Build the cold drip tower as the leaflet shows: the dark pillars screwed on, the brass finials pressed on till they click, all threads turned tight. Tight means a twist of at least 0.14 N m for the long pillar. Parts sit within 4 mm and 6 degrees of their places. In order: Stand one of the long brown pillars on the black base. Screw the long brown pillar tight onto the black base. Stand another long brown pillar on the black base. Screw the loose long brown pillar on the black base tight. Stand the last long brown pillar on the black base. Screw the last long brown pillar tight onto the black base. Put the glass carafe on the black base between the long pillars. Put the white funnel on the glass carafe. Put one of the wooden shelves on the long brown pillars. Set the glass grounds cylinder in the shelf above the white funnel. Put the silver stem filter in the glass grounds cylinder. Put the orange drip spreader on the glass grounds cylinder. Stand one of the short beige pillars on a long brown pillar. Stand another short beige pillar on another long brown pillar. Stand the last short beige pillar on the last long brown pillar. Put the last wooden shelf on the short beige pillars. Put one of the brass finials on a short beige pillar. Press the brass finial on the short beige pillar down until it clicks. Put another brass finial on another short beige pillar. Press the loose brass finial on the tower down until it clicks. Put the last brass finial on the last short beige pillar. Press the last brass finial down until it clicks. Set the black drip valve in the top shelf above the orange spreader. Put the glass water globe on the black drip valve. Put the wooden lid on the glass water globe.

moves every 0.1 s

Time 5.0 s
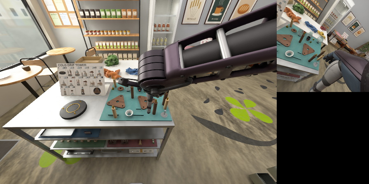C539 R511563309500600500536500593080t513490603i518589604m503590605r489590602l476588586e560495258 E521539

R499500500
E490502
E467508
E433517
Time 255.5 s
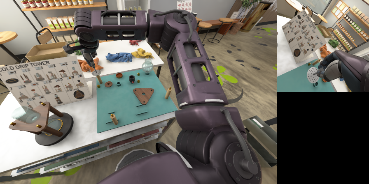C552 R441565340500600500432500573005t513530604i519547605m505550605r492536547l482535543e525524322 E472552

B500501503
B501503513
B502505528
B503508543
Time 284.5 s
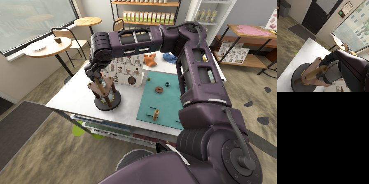C552 R449575323500600502411499545018t513524604i520553605m505555605r492535547l482535543e536531324 E472552

R500509499e501500500
R500508499e502504501
R499508498e500505501
R499508499
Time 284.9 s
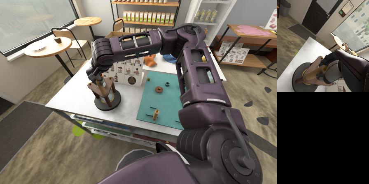C552 R449579323500600502411499545018t513524604i520553605m505555605r492535547l482535543e536532325 E472552

R499506499
R500503498
R500501498
hold
hold
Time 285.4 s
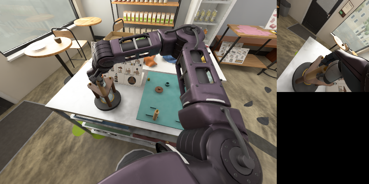C552 R449580323500600503411499545017t512524604i520553605m505555605r492535547l482535543e536533325 E472552

Rt500507498i499497499m500496498
R500500499t501500500i500500501m500499500
Rt500498500i500502500m500502500
Rt500496500i500504500m500504500
Rt500490500i500512499m500511500r500500501l500500501
R499498499t500490500r500498503l500498504
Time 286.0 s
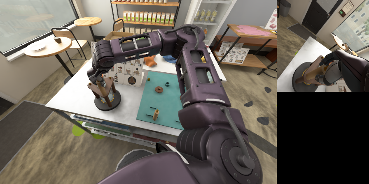C552 R449580323500600502411499545032t512517604i520561605m505562605r492535547l482535543e536533325 E472552

R499493498t500493500i500508500m500506500r500499505l500499503
R499486498t500498500m501501500l501498505
R500474499r500500502l500500503
R503465500500501500500r500500502l500500501
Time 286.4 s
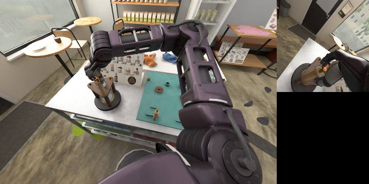C552 R449572323500600502411499546040t512513604i520566605m505566605r492534552l482533548e536530324 E472552

R511469505500504500500l500500501
R520480510500508500500r500500502
R532493516500513500500r500500502e529497495
R542504521500517500500l500500501e537504494
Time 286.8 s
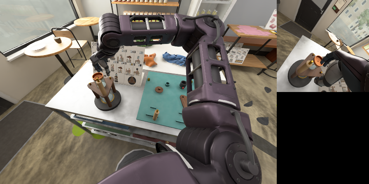C552 R460566329500600502419499558040t512513604i520566605m506566605r492534554l482533549e544526322 E472552

R547510523500519500500r500500502e540508492
R548513523500519500500e539511490
R548512523500519500500e538511488
R549512522500520499500l501499501e537505485
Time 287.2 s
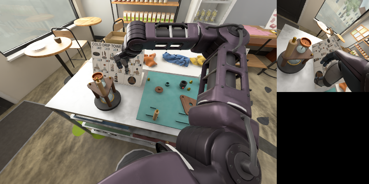C552 R481571340500600502439499579040t512513604i520566605m506566605r492534556l482533549e561530318 E472552

R549512521500520499500e534506484
R548512520501519500500e532512484
R549513518500519500500
R549513517500520500500
